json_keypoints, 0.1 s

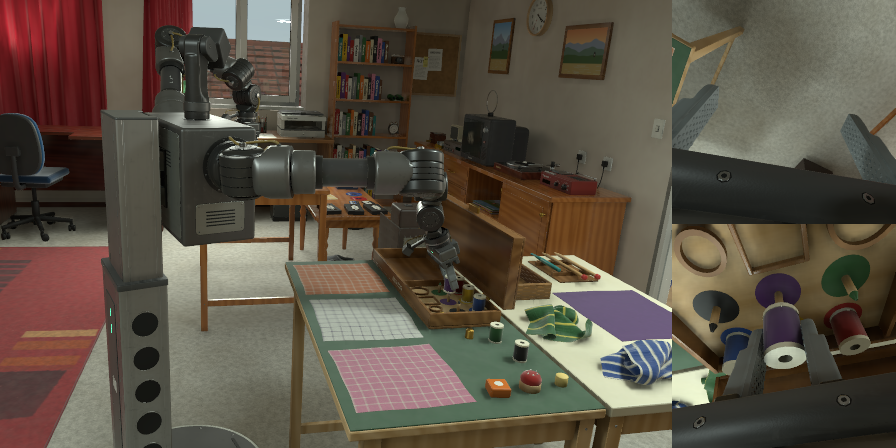R 649 -321 82, 37 -12 -92, 33 95 0, 31. L 356 423 317, 0 0 -100, 0 100 0, 110. Base. Camera -403 -1409 642, 51 82 -27, 86 -51 5
{"right": {"points": [604.3, -305.8, 192.3, 640.3, -344.7, 81.7, 656.8, -296.8, 81.8]}, "left": {"points": [355.7, 422.8, 437.3, 355.6, 487.7, 317.3, 355.7, 357.7, 317.4]}, "base": [0.0, 0.0, 0.000]}

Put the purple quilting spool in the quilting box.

{"right": {"points": [604.4, -305.6, 186.2, 641.4, -341.9, 75.7, 656.0, -299.5, 75.8]}, "left": {"points": [355.7, 422.7, 437.3, 355.7, 487.7, 317.3, 355.8, 357.7, 317.3]}, "base": [0.2, 0.0, 0.000]}
